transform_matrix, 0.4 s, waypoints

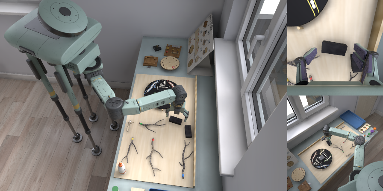R 786 64 53, 0 0 -100, 96 29 0, 102. Base. Camera 1064 -716 1338, -34 51 -79, 87 50 -5
matrix: -0.294 0.956 -0.002 0.786 0.956 0.294 -0.003 0.064 -0.002 -0.003 -1.000 0.053; gripper: 0.102
base: 0.000 0.000 0.000

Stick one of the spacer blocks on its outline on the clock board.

matrix: -0.124 0.992 0.001 0.785 0.992 0.124 0.000 0.064 0.000 0.001 -1.000 0.050
